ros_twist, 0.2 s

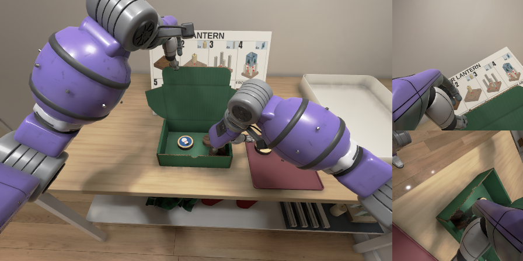R 526 -88 61, 36 -46 -81, -1 87 -49, 71, tips 15 -11 123, 15 105 124, 6 44 75, -10 40 66. L 622 77 283, 34 -13 -93, -94 -1 -34, 30, tips 15 -24 124, 21 -70 125, 4 -69 125, -12 -70 122. Base. Head 3 48. Camera 177 4 512, 67 3 -74, 5 -100 0

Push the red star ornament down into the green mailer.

right_twist: {linear: {x: 0.000, y: 0.001, z: -0.025}, angular: {x: -0.03, y: -0.01, z: -0.01}}
right_gripper: {position: 0.071}
right_thumb: {thumb_x: 0.000, thumb_y: 0.000, thumb_z: 0.000}
right_index: {index_x: 0.000, index_y: 0.000, index_z: 0.000}
right_middle: {middle_x: 0.000, middle_y: 0.000, middle_z: 0.000}
right_ring: {ring_x: 0.000, ring_y: 0.000, ring_z: 0.000}
left_twist: {linear: {x: 0.000, y: 0.000, z: 0.000}, angular: {x: 0.00, y: 0.00, z: 0.00}}
left_gripper: {position: 0.030}
left_thumb: {thumb_x: 0.000, thumb_y: 0.000, thumb_z: 0.000}
left_index: {index_x: 0.000, index_y: 0.000, index_z: 0.000}
left_middle: {middle_x: 0.000, middle_y: 0.000, middle_z: 0.000}
left_ring: {ring_x: 0.000, ring_y: 0.000, ring_z: 0.000}
cmd_vel: {linear: {x: 0.000, y: 0.000}, angular: {z: 0.00}}
head: {pan: 0.00, tilt: 0.00}
